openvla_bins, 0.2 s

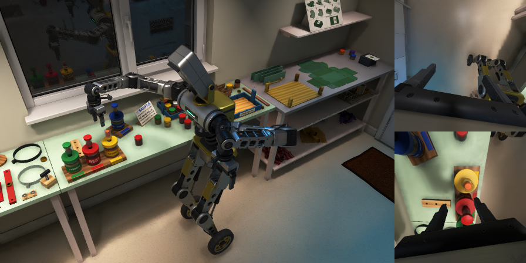R -554 -55 1741, -2 79 62, 74 43 -52, 63. L 108 197 1323, -1 79 62, -56 -52 65, 110. Base. Camera 1307, 1 -79 -62

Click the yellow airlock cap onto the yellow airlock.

128 128 128 128 128 128 145 128 128 128 128 128 128 255 93 128 123
